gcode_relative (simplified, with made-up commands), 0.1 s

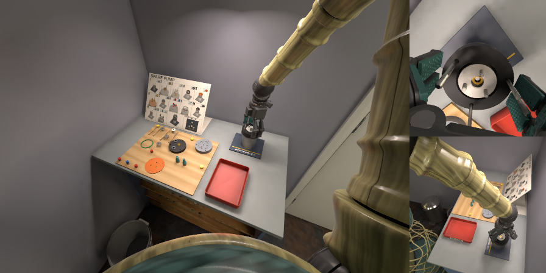R 674 -393 1004, 0 1 -100, -100 8 0, 102. Base. Head -13 43. Camera 131 -19 1521, 71 -16 -68, -23 -97 0

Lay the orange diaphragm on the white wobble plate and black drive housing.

G91 G1 X0.1 Y0.0 Z4.9 A0.0 B0.0 C0.0 S109.5
